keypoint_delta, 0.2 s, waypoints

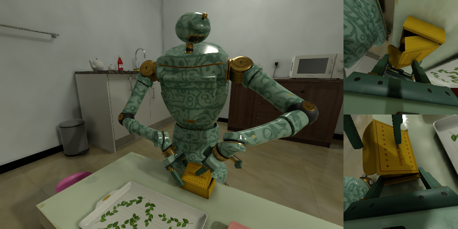R 61 462 619, 55 76 -35, -54 0 -84, 88. L 128 402 602, -44 78 46, -52 20 -83, 61. Base. Camera 495, 0 26 97, 100 1 0

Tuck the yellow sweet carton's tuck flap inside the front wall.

R500499501498501495502500503 L502502504497492494481514468 B500500500
